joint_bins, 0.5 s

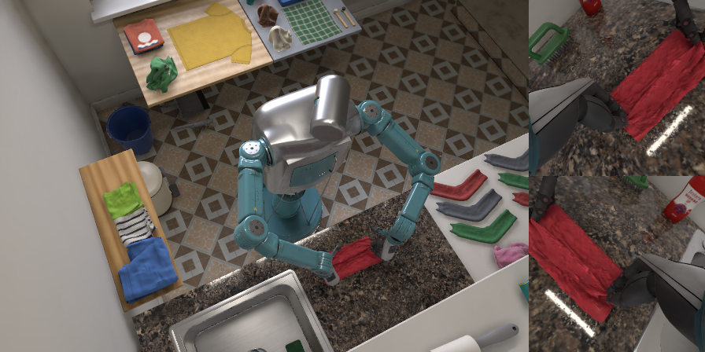R joints 109 29 -120 89 100 -52 51, 507 -113 945, -45 11 -88, 88 18 -43, 0, tips 15 36 125, 21 47 125, 8 48 125. L joints 79 31 -75 89 73 -80 49, 506 106 946, -46 -10 -88, -88 19 43, 0, tips 16 -36 125, 21 -49 125, 6 -47 125. Torso joints 320. Base. Camera 661 -498 2539, -36 18 -92, 40 92 3

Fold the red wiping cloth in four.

130 132 121 147 108 139 151 0 128 128 128 128 128 128 128 128 128 121 136 126 148 116 134 142 0 128 128 128 128 128 128 128 128 128 128 128 128 128
